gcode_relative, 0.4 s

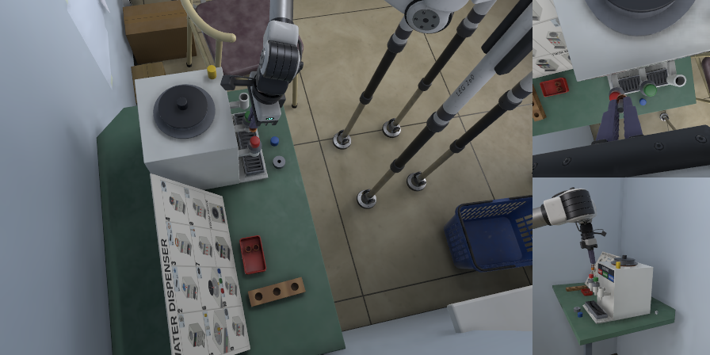R 718 120 273, 20 -3 -98, -10 -100 1, 9. Base. Camera 868 558 1121, -15 -32 -94, -95 30 5

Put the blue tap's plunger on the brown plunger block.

G91 G1 X11.0 Y89.6 Z-22.4 A0.0 B0.0 C0.0 S5.9
